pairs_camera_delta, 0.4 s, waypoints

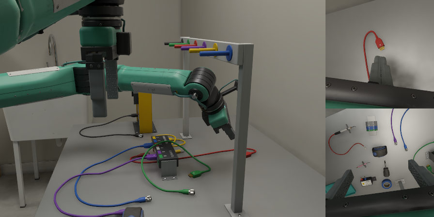R -96 -15 499, 1 96 26, -1 -26 96, 110. L 210 79 878, 52 69 50, -5 61 -79, 0. Camera 400, -1 -96 -27

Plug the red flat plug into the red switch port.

R: position x=+1 y=+1 z=+0 rotation rx=+0.1 ry=+0.0 rz=+0.0 | L: position x=+48 y=+21 z=+30 rotation rx=-14.4 ry=-20.3 rz=-10.2 grip=+27
